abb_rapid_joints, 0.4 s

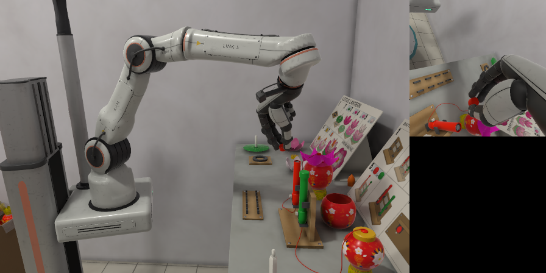R joints 33 25 73 -101 -123 79, 590 -185 1022, 31 7 -95, -25 97 -1, 13, tips 20 47 177, 34 81 179, 9 82 178, -15 61 79, -31 59 72. Torso joints 404. Camera 247 -995 1285, 14 96 -26, 99 -15 -5
MoveAbsJ [33.1,25.4,72.5,-100.8,-122.8,79.3], vmax, fine, tool0;
g_MoveTo 12.9;
Set_thumb [20.2,47.3,176.7];
Set_index [33.9,80.9,178.7];
Set_middle [9.0,82.1,177.6];
Set_ring [-14.6,60.8,79.5];
Set_little [-31.2,59.4,71.9];
Set_torso [403.7];

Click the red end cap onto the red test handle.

MoveAbsJ [41.3,29.2,69.5,-88.9,-120.8,93.1], vmax, fine, tool0;
g_MoveTo 0.5;
Set_thumb [26.2,73.3,167.7];
Set_index [30.9,66.0,173.5];
Set_middle [8.3,70.3,171.8];
Set_ring [-14.5,60.5,79.5];
Set_little [-30.3,58.9,72.3];
